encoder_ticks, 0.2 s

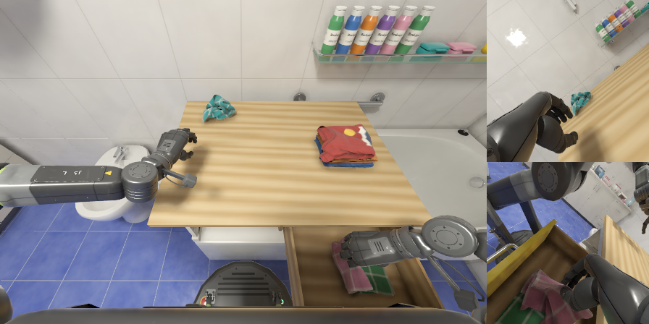R joints 53 100 -93 134 101 -40 -75, 172 -308 805, 0 -8 -100, -1 100 -8, 0, tips 16 38 123, 21 53 125, 4 53 125, -13 48 121, -27 50 110. L joints 86 59 -114 129 -14 -60 104, 488 170 927, 58 -12 -81, -79 17 -59, 26, tips 15 -27 125, 21 -67 125, 4 -67 125, -13 -68 122, -28 -69 109. Torso joints 283. Base. Head 0 50. Camera 90 -1 1366, 61 0 -79, 0 -100 0
2652,3184,989,3573,3194,1594,1197,0,16,38,123,21,53,125,4,53,125,-13,48,121,-27,50,110,3031,2718,753,3520,1891,1370,3230,26,15,-27,125,21,-67,125,4,-67,125,-13,-68,122,-28,-69,109,283,0,0,2048,2047,2616

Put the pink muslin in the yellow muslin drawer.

2634,3144,983,3586,3105,1616,1288,0,16,45,120,21,48,123,4,51,124,-13,49,121,-27,50,110,3031,2718,753,3520,1891,1370,3230,26,15,-26,125,21,-68,125,4,-67,125,-12,-68,122,-28,-70,109,283,0,0,2048,2047,2616
